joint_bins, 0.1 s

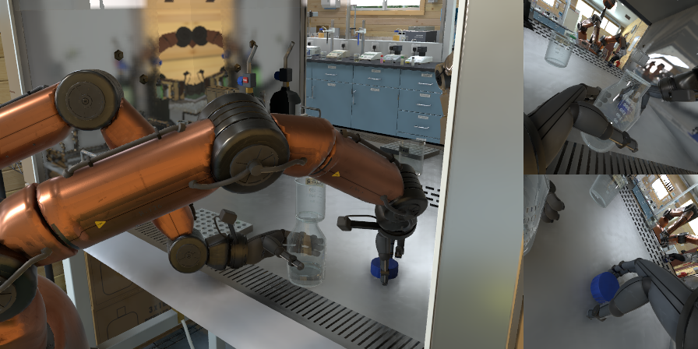R joints 24 53 3 61 17 38 -69, 640 -333 13, 1 1 -100, 86 51 1, 68, tips 12 -1 105, 20 80 105, 5 80 105, -8 34 56. L joints -42 72 -11 100 6 -62 77, 526 -245 53, 32 -93 -16, -94 -33 0, 81, tips 13 10 104, 18 -88 104, 3 -89 105, -11 -89 102. Torso joints 149. Camera -122 -777 475, 67 67 -31, 70 -71 -1

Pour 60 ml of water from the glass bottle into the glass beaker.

128 128 128 128 128 128 128 210 128 129 128 128 127 128 128 126 128 128 128 128 128 128 128 128 128 128 128 255 128 128 128 128 128 128 128 128 128 128 128 128 128
